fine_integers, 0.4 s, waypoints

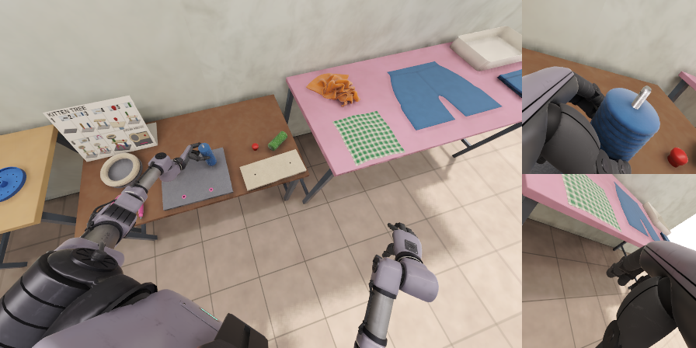R 469 -390 918, 16 -19 -97, 99 4 15, 96, tips 15 -12 123, 26 105 124, 5 106 125, -16 106 122, -40 102 103. L 494 508 821, 62 -62 -48, -71 -71 1, 49, tips 14 -15 124, 23 -78 125, 5 -80 125, -12 -43 56, -28 -40 51. Base. Head 28 67. Camera 212 27 1629, 35 19 -92, 47 -88 0
46942,-39042,91761,20210,20692,-423,9600,1502,-1210,12305,2592,10548,12442,500,10637,12530,-1611,10624,12172,-3973,10206,10316,49443,50841,82134,22227,-9164,13199,4896,1398,-1497,12413,2333,-7835,12519,500,-7950,12528,-1182,-4330,5550,-2779,-4040,5116,0,0,0,4896,11625

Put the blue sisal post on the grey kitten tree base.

46949,-39020,91757,20211,20693,-419,9600,1499,-1201,12307,2592,10539,12445,500,10631,12533,-1610,10615,12175,-3972,10200,10320,49312,50863,81953,22234,-9163,13195,3428,1994,-5497,11113,2233,-5935,12218,500,-5772,11881,-1166,-4287,5589,-2760,-4050,5117,4,-8,0,4896,11625
